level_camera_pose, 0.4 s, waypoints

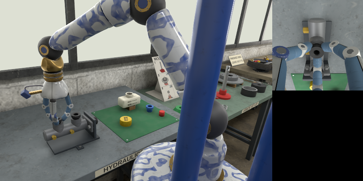R -261 381 653, 0 100 0, -15 0 99, 21, tips 0 -20 146, 15 8 146, -16 9 146. Camera 1315, 2 37 93, 100 -5 0
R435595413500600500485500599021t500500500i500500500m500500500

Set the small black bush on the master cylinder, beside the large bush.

R435597413499600501485499599006t500518491i481489488m520485487
